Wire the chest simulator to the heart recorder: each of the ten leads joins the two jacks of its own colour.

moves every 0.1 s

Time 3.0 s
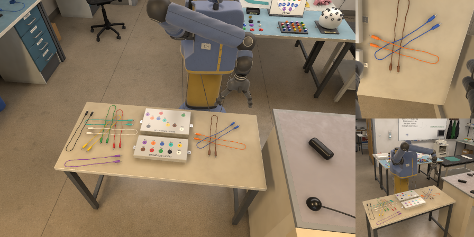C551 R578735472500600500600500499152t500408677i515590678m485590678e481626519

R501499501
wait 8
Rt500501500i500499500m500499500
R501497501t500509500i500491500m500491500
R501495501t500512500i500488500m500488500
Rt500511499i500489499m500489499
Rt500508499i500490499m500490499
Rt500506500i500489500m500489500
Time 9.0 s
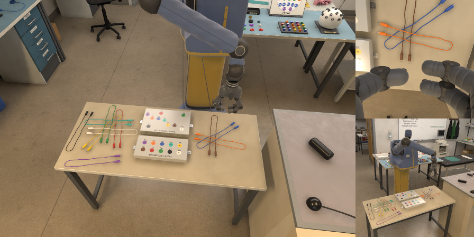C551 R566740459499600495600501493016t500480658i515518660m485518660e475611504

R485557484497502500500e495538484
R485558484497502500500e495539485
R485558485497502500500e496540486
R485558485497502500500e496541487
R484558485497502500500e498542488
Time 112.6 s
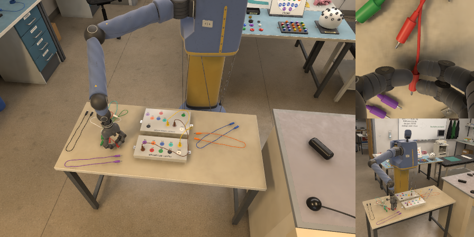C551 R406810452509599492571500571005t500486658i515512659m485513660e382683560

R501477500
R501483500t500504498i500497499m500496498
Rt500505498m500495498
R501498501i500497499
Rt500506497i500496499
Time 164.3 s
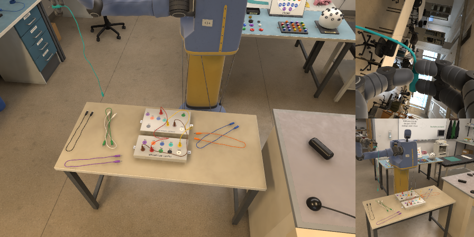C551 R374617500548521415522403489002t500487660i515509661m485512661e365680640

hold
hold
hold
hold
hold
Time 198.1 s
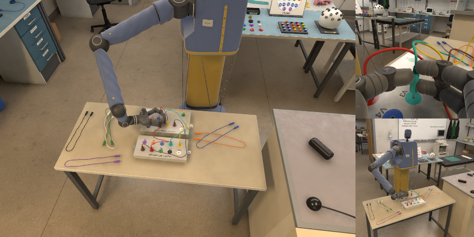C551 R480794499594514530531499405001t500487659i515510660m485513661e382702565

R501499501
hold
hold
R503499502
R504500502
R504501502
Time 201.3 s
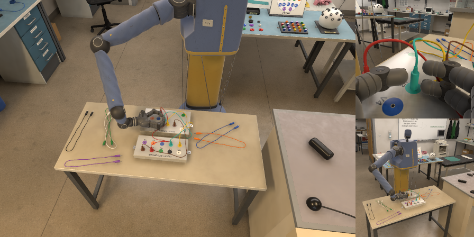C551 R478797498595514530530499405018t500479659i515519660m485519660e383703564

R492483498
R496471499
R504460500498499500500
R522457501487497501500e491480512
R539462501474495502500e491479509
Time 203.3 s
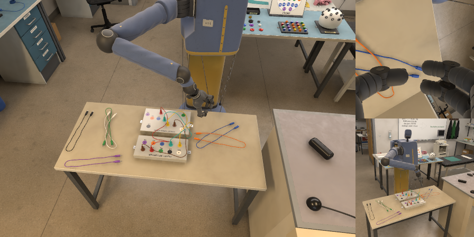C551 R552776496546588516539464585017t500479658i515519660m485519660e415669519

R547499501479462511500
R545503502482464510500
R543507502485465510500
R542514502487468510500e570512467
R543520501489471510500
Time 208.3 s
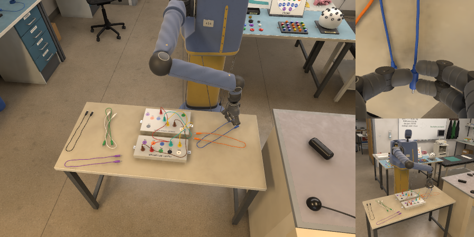C551 R591804497511599505456500590004t500486659i515510660m485512661e481681489

R501476501
R499459499500501500500t500510494i500493496m500489494e493473500
R496446496
R492440491500503498500t500511493
R488439487500507497500
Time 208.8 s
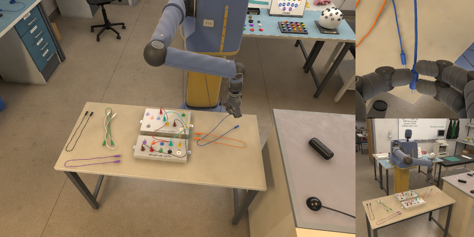C551 R588779494513599504460502592003t500486659i515510660m485512661e475667490

R485439483500511495500t500512492i500492495m500488493e460468512
R484440481500515492500e453473516
R482440481501519490500e445481520
R482440480502522488500t500514492i500491495m500487492e442488523
R482442481503524486500e439495527
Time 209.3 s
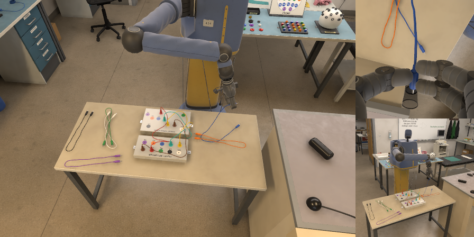C551 R579748483531595498492504600003t500486659i515510660m485512661e450654498

R482442481505527483500e439501531
R481441481507528481500t500515490i500490494m500485491
R481441481509529480500
R482442481511529479500
R482442480513528477500t500516489i500489494m500484491e447519538
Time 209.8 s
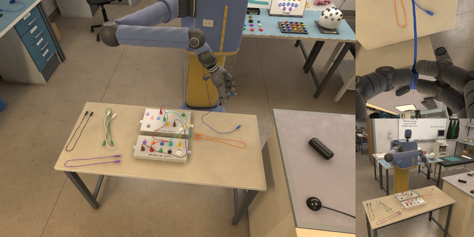C551 R570717473558581488541483590003t500486659i515510660m485512661e421656515

R482443481515527475500e453519539
R482442481517526475500t500517488i500488493m500484490e457519537
R484441482518523474500e464522534
R486440484519521474500e469523530
R489440488520519475500t500518486i500487492m500483489e476521525
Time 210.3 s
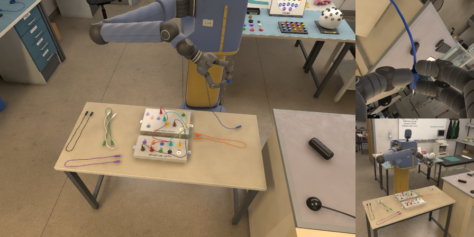C551 R561685463581555480556437554003t500486659i515510660m485512661e401664532

R494438492519516476500e481516520
R497438496518513477500e485514516
R500435499518510478500t500520486i500486492m500482489e489509511
R501435500516508480500e493506507
R502436501514506483500t500520485m500481488e497502503
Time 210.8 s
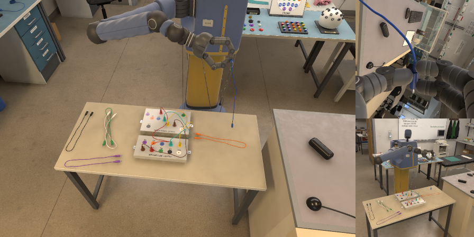C551 R559655461592532475537409521003t500486660i515510660m485512661e396668538

R502435501511505487500e501494499
R503434501508503490500t500521484i500485491m500480488e504489495
R503437501504501494500e507483493
R502442501502500497500t500522483m500480487e507481493
R502454502e506482495
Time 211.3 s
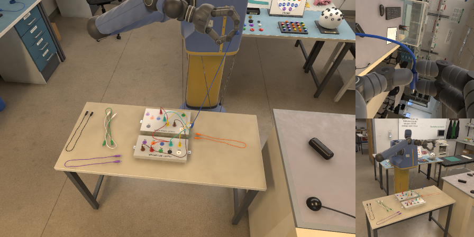C551 R559619461594521474523403507003t500486660i515510660m485512661e399659535

R502476501t500523482i500484490m500479486
hold
R501499501
Rt500524481i500483490m500478486
hold
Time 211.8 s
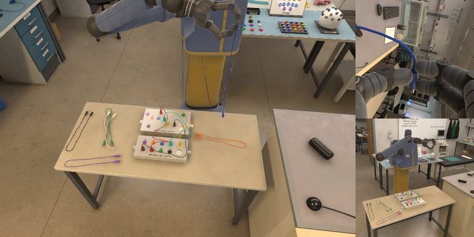C551 R559616461594521474523403507003t500486660i515510660m485512661e400656534

hold
R503499503
R503500503
hold
R502499501
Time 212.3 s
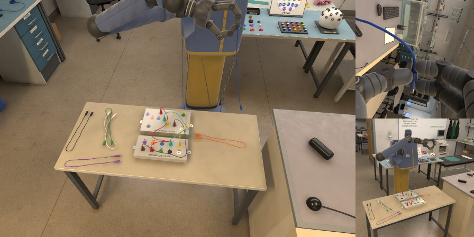C551 R560616461594521474523403507003t500486660i515510660m485512661e400656534

hold
hold
hold
hold
hold
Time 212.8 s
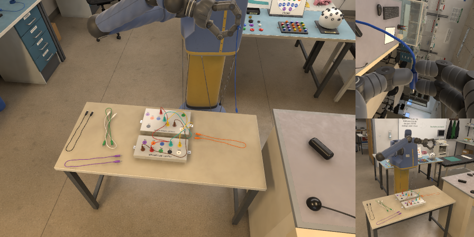C551 R560616461594521474523403507003t500486660i515510660m485512661e400656534

hold
hold
hold
hold
hold
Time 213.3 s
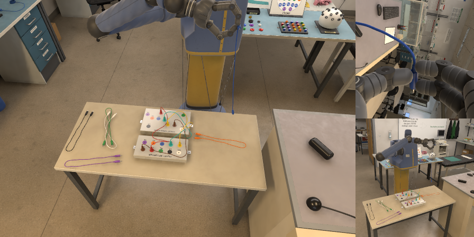C551 R560616461594521474523403507003t500486660i515510660m485512661e400656534

Rt500524479i500484490
hold
hold
hold
hold
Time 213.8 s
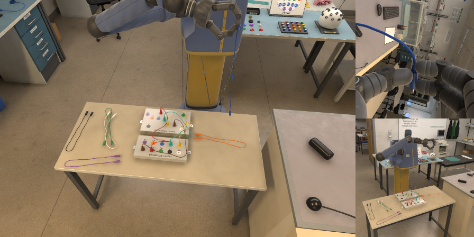C551 R560616461594521474523403507003t500486660i515510660m485512661e400656534

hold
hold
hold
hold
hold
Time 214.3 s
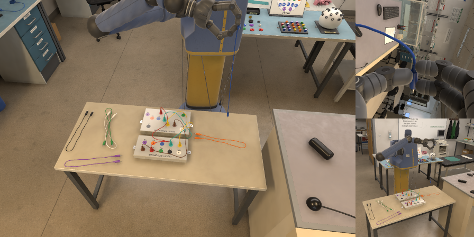C551 R560616461594521474523403507003t500486660i515510660m485512661e400656534

hold
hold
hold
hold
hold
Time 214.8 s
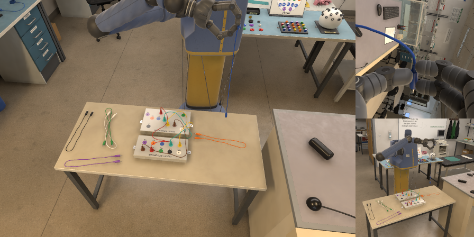C551 R560616461594521474523403507003t500486660i515510660m485512661e400656534

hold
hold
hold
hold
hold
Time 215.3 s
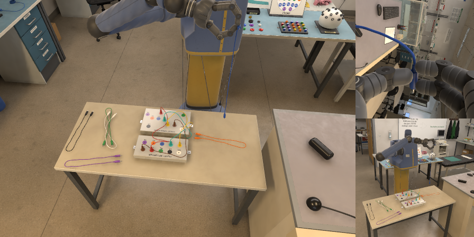C551 R560616461594521474523403507003t500486660i515510660m485512661e400656534

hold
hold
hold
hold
Rt500525478i500485491
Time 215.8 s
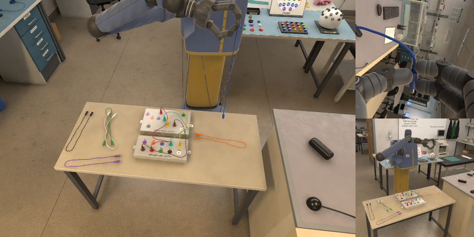C551 R560616461594521474523403507003t500486660i515510660m485512661e400656534

hold
hold
hold
hold
hold
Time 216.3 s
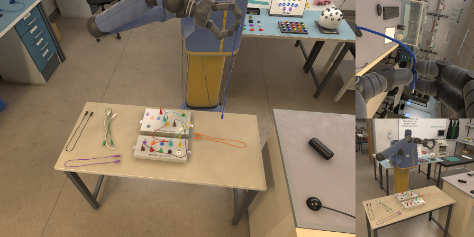C551 R560616461594521474523403507003t500486660i515510660m485512661e400656534

hold
hold
hold
hold
hold
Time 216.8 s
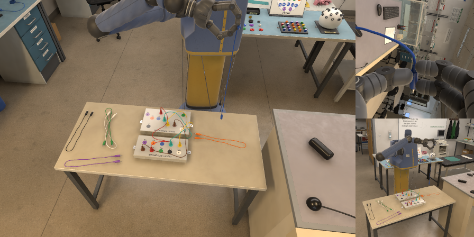C551 R560616461594521474523403507003t500486660i515510660m485512661e400656534

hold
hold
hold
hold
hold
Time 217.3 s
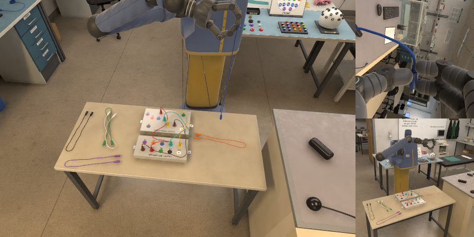C551 R560616461594521474523403507003t500486660i515510660m485512661e400656534

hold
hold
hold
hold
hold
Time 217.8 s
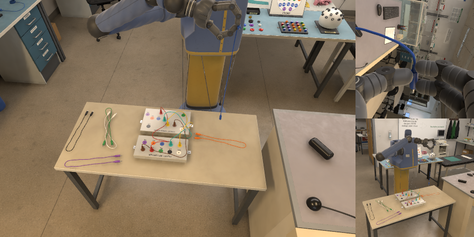C551 R560616461594521474523403507003t500486660i515510660m485512661e400656534

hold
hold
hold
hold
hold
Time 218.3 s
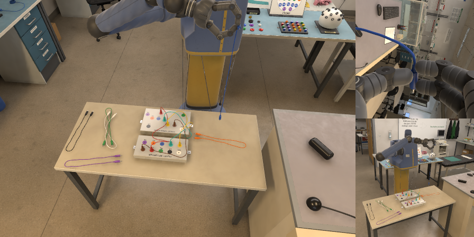C551 R560616461594521474523403507003t500486660i515510660m485512661e400656534

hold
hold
Rt500525477i500485492
hold
R501503496
R500514483
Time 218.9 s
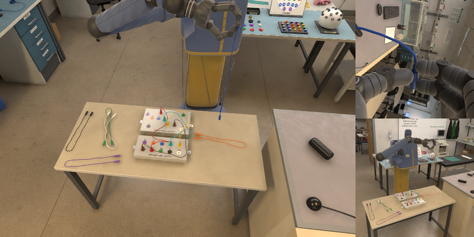C551 R560618460594521474523403507003t500487659i515511661m485513662e400656534

R499525468
R498534457t500524483i500478485m500475484e506515493
R498541452501500502500
R498546454502500503500t500512496i500483489m500483490
R499550462503499504500
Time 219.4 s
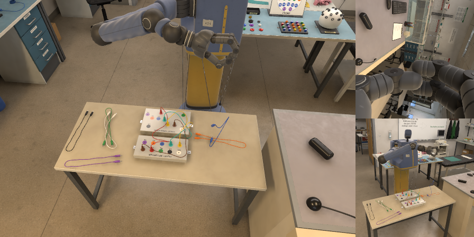C551 R558639436594524476526404505000t500498651i515505659m485505659e405663528

R499547476503499504500t500512495
R500526491502500503500
Rt500510496i500485490m500485491
Ri500486490m500486491
R502499502500500500500t500507498i500488492m500488492
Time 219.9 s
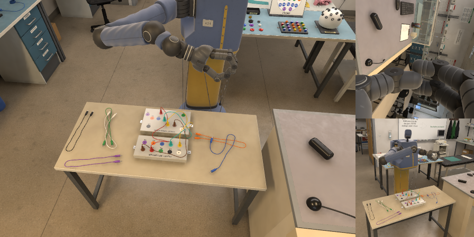C551 R558649432594527477529404503000t500498652i515505660m485505660e407667526

Rt500503500i500491494m500491494
Rt500501501i500494495m500494495
R501498501t500499502i500495496m500495497
Rt500498503i500497497m500497497
Rt500496504i500498498m500498498
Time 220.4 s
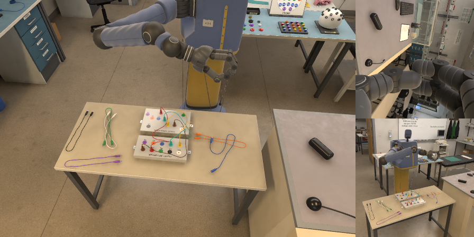C551 R558649432594527478528404503000t500497652i515506661m485506660e407667526

Rt500494505i500500499m500501499
hold
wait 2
R501514504493497506500t500494505i500501499m500501500
R501531508484493512500t500489505i500506499m500506500
R501545511478489518500t500484505i500511499m500512500
